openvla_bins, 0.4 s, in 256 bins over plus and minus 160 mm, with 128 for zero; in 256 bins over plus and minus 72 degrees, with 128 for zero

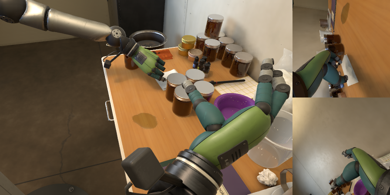R 122 -30 299, 8 -74 67, 92 -20 -34, 96, tips 15 -12 123, 21 106 124, 4 106 125, -13 107 122, -28 104 102. L 53 -91 780, 63 28 73, -48 -60 64, 29, tips 15 -16 124, 15 -77 125, 6 -43 74, -10 -40 66, -22 -40 60. Camera 1181, 1 -73 -68

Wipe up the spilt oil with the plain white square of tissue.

128 128 128 128 128 128 255 128 128 128 128 128 128 128 128 128 128 128 128 128 128 128 134 140 145 128 128 128 79 128 128 128 128 128 128 128 128 128 128 128 128 128 128 128
